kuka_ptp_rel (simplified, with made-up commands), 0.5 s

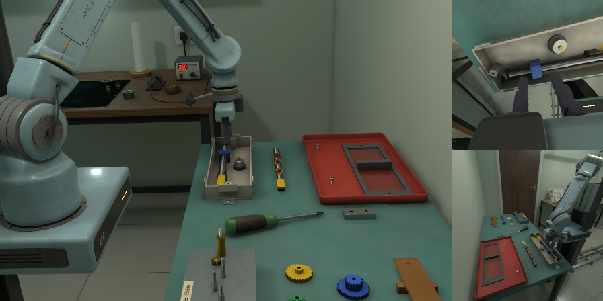R joints -60 38 -25 112 14 40 9, 416 316 75, 2 0 -100, 0 -100 0, 34. Torso joints 449. Base. Camera 481 -853 498, -6 93 -37, 100 4 -5

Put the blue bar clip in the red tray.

PTP_REL {A1 1.51, A2 2.97, A3 2.94, A4 1.31, A5 3.73, A6 -4.67, A7 -0.30}
